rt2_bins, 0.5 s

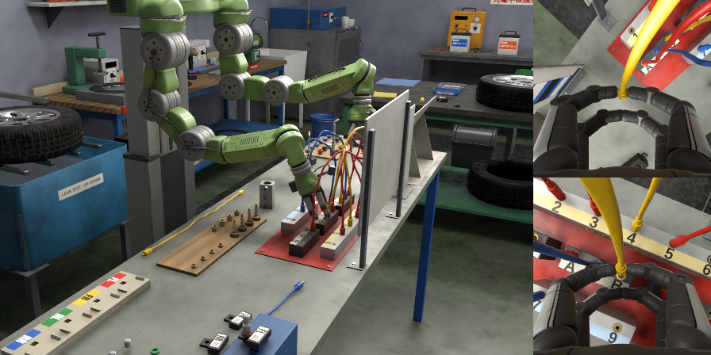R 578 -126 57, 38 17 -91, 42 -91 0, 9, tips 18 -13 132, 18 12 131, -18 5 130, -18 -5 130. L 584 202 181, 10 -11 -99, -73 -68 0, 9, tips 18 13 131, 18 -12 131, -18 -4 130, -18 6 130. Base. Camera 1134 -1559 720, -43 84 -34, 89 46 1

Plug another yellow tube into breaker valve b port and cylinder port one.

0 126 127 124 128 128 128 255 128 128 128 128 129 128 128 128 128 128 127 129 128 128 128 128 128 128 255 128 128 128 128 128 128 128 128 128 128 128 128 128 128 128
